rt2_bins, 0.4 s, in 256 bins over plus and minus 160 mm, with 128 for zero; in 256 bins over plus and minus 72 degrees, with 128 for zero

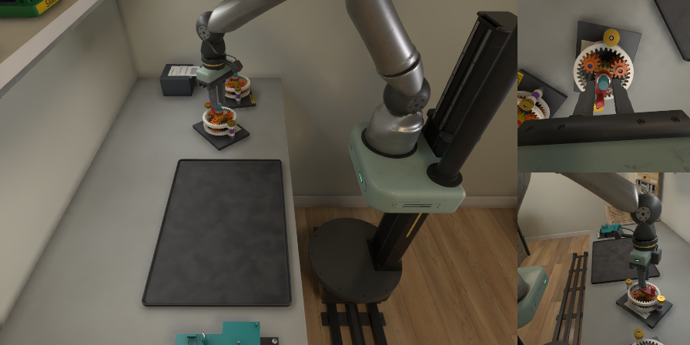R 565 -91 118, 0 0 -100, 57 82 0, 25. Base. Camera 441 762 662, 0 -71 -71, -100 0 1

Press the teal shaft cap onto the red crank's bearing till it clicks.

0 128 128 119 128 128 128 197 128 128 128
